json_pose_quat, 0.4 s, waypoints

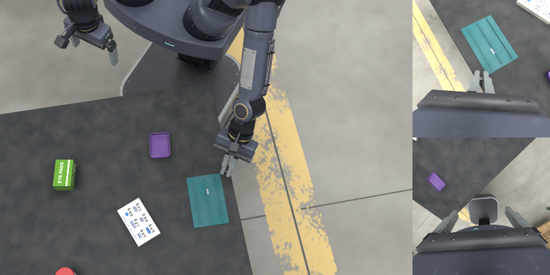R 446 -3 249, 0 0 -100, 0 -100 0, 110. L 499 434 27, 53 3 -85, 5 -100 0, 7. Camera 995 586 1383, -38 -17 -91, -47 88 3
{"right": {"position": [0.446, -0.003, 0.249], "rotation": [0.001, 1.000, 0.000, -0.001], "gripper": 0.110}, "left": {"position": [0.499, 0.434, 0.027], "rotation": [0.009, -0.961, -0.025, -0.274], "gripper": 0.007}}

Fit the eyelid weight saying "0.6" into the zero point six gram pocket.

{"right": {"position": [0.445, -0.003, 0.250], "rotation": [0.000, 1.000, 0.000, 0.000]}, "left": {"position": [0.555, 0.390, 0.061], "rotation": [-0.011, -0.961, 0.039, -0.274], "gripper": 0.008}}
